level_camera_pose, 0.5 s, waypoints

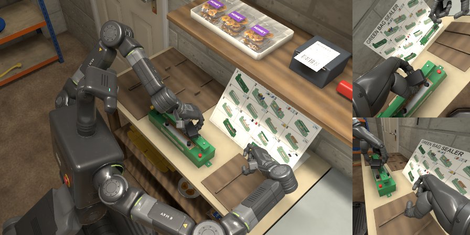R 242 1057 656, -47 85 24, 17 -18 97, 21, tips 16 22 106, 17 72 108, 6 43 74, -10 40 66, -22 39 59. L 56 1045 802, -1 100 0, -93 -1 -38, 34, tips 15 -19 124, 24 -68 126, 7 -68 125, -10 -43 56, -22 -42 51. Base. Camera 2000, 0 77 63, 100 0 0
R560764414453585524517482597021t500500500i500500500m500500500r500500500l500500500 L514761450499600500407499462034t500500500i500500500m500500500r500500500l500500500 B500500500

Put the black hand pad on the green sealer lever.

R560764414453585524517482597020i499500500m500501499 L525765444500600500423500436019t503471492i499516496m499512496r500501500
